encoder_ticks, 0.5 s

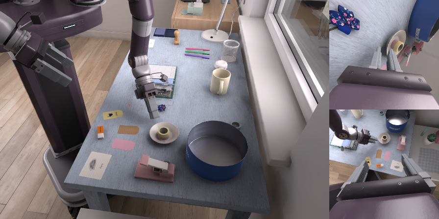R joints -6 19 17 137 117 39 2, 374 -32 315, 33 60 -73, 91 -40 8, 94. L joints 17 51 67 73 -24 -52 -97, 427 227 42, 66 -14 -74, 72 -16 67, 20. Torso joints 813. Camera 1008 -173 706, -59 45 -67, 60 80 1
1984,2262,2243,3607,3385,2495,2075,94,2245,2627,2815,2875,1770,1453,943,20,813

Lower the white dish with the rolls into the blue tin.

1984,2262,2243,3606,3384,2495,2075,94,2240,2641,2805,2860,1770,1464,948,20,813
